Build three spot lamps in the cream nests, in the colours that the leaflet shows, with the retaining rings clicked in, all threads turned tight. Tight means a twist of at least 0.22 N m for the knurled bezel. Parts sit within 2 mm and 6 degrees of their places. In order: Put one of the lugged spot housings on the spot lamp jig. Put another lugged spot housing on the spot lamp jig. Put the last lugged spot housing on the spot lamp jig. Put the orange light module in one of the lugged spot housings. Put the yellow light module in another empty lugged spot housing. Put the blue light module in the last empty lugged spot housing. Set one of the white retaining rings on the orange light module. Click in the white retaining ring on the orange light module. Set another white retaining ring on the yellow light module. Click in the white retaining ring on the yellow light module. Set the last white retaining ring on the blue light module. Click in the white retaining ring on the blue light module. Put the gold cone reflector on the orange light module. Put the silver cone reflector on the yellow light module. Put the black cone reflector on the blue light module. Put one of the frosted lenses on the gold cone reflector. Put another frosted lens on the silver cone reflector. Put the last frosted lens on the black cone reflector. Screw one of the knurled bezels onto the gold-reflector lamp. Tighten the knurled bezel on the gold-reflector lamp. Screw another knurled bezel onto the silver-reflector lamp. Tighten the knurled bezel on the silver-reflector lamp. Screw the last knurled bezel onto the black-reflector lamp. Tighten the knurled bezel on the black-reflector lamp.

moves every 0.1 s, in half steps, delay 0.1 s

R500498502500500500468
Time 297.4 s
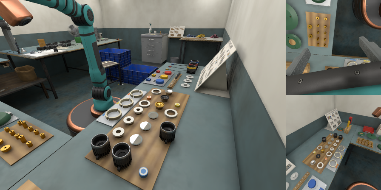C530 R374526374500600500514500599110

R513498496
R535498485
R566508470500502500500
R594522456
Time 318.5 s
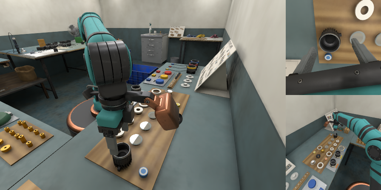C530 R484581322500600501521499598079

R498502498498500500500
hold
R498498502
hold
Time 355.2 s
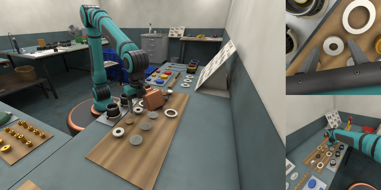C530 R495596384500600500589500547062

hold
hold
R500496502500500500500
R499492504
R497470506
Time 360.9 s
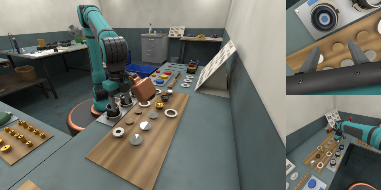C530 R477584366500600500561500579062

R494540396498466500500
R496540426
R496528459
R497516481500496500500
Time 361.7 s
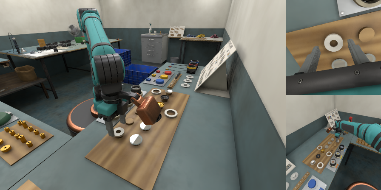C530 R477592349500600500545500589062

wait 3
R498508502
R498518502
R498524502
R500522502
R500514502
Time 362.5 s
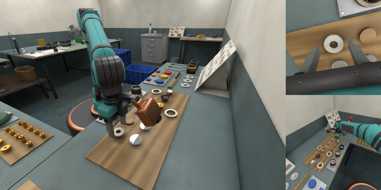C530 R477594349500600500545500589062

hold
hold
R498498502498500500474
hold
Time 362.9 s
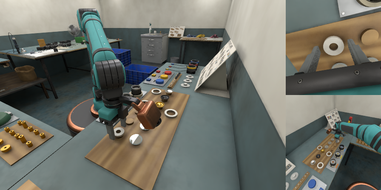C530 R477596349500600500545500589062

hold
hold
R499494504
R497474508500500500491
R495452515
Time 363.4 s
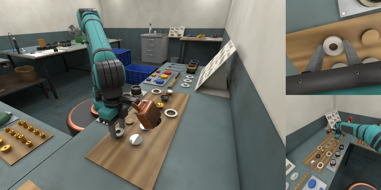C530 R477596349500600500545500589044

R485432540
R475424569
R464430598
R459440615
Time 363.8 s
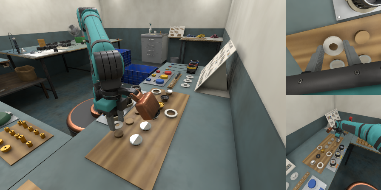C530 R475587355500600500545500589044

R456458623
R458472621
R463490601
R472502574
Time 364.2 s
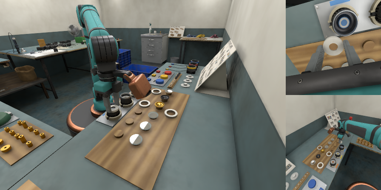C530 R468581372500600499545501589044

R482508546
hold
hold
hold
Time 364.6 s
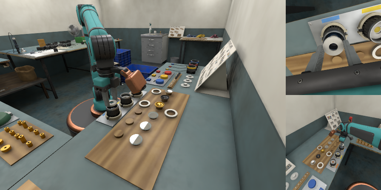C530 R466582379500600500545500589044

hold
R500506502
R500514502
R500520502
R498520502
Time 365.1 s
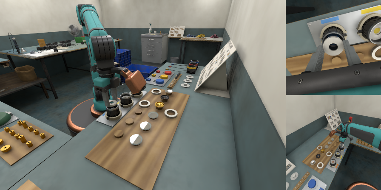C530 R466583380500600500545500589044

R497514504
hold
hold
hold
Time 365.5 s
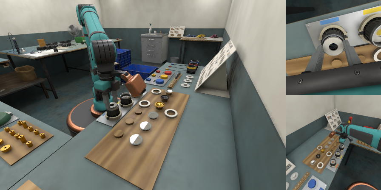C530 R466586380500600500545500589044

hold
R500498502500500500510
R500498502500500500508
hold
hold
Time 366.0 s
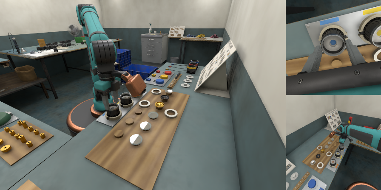C530 R466586380500600500545500589052

R498496502500500500462
hold
hold
hold
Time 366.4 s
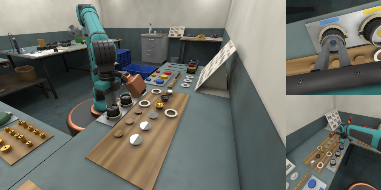C530 R466586380500600500545500589014

R498504502
R498516502
R498526500
R500528500
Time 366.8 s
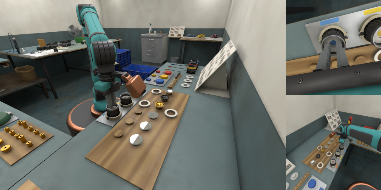C530 R466588380500600500545500589014

R500526502
R499522504
R497516504
hold
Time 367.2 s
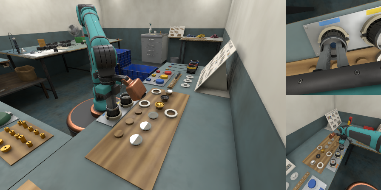C530 R466590380500600500545500589014

hold
hold
R498488502
R504464503
R535444512
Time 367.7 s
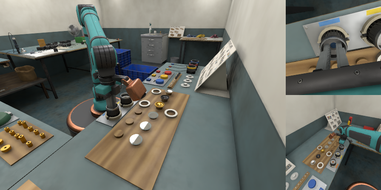C530 R466590379500600500545500589014

R569434521
R607448529
R630470533500500500540
R642488535500500498540
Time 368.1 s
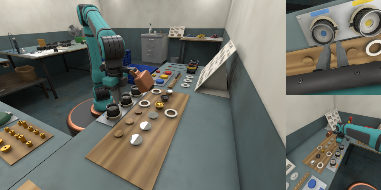C530 R479581383500600500545500589014

R646500538500500498540
R646510538500500498529
R646516538
R642526537
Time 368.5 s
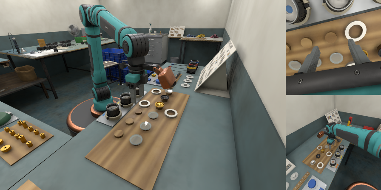C530 R501582388500600500545500589064

R636532534
R609538530
R578540521500502498500
R542528513
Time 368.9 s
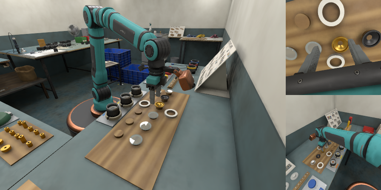C530 R519588393500600500545500589064

R519516507
hold
hold
hold
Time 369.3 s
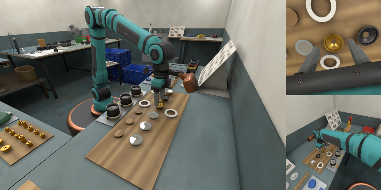C530 R521590393500600500546500589064

R500508502
R500518502
R500524502
R498522502
R498514502
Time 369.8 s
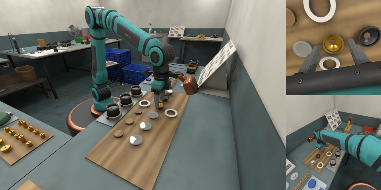C530 R522593393500600500546500589064

R498508502
hold
R500500502500500500475
hold
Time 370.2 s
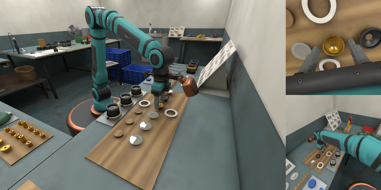C530 R521595393500600500546500589058

hold
R498496502
R497492504
R492476509
R483456519
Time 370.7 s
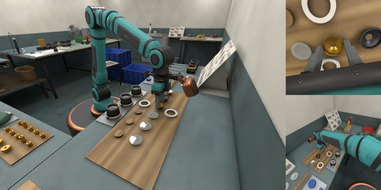C530 R521595393500600500546500589047

R462440545
R440434569
R423438591
R415444600
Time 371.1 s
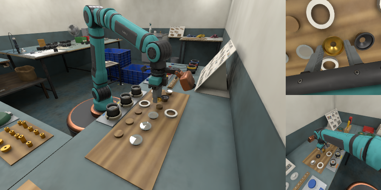C530 R516587400500600500546500589047

R410456605
R408464607
R408476609
R410486603
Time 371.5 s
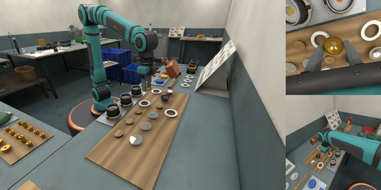C530 R503580415501600500546500589047

R427502586
R447514562
R470516536
hold
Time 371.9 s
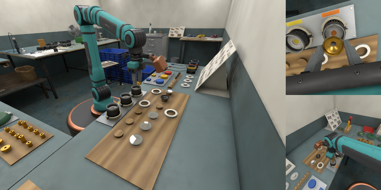C530 R492581427501600500546500589047

hold
R495498503
hold
hold
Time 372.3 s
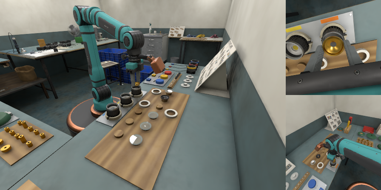C530 R491582429500600500546500589047

hold
hold
R500506502
R500516502
R500522502
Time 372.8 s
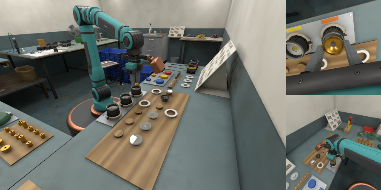C530 R491583429500600500546500589047

R500522500
R498516502
R498508502
hold
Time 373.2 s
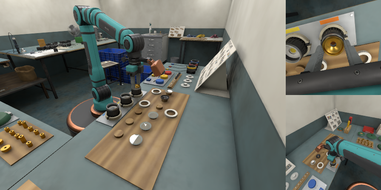C530 R491586429500600500546500589047

hold
hold
R500498502500500500510
R500498502500500500509
hold
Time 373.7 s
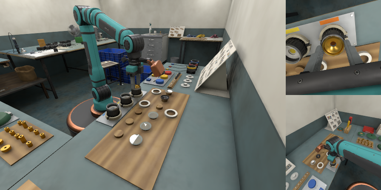C530 R491586429500600500546500589056

hold
R506488501
R522474502
R551466500
R585468502
